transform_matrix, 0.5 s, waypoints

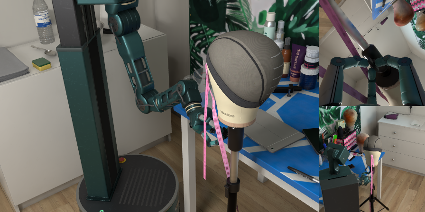R 486 -388 119, 70 -72 0, 29 28 92, 14, tips 0 -16 137, 15 9 139, -11 6 134. Camera 480 -1400 833, -17 84 -51, 98 16 -6
matrix: 0.657 0.286 0.698 0.486 0.639 0.280 -0.716 -0.388 -0.400 0.917 0.001 0.119; gripper: 0.014; thumb: 0.000 -0.016 0.137; index: 0.015 0.009 0.139; middle: -0.011 0.006 0.134

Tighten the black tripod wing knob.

matrix: 0.656 0.281 0.700 0.488 0.643 0.278 -0.714 -0.388 -0.396 0.918 0.001 0.120; gripper: 0.000; thumb: 0.000 -0.009 0.133; index: 0.000 -0.001 0.130; middle: -0.007 0.005 0.131
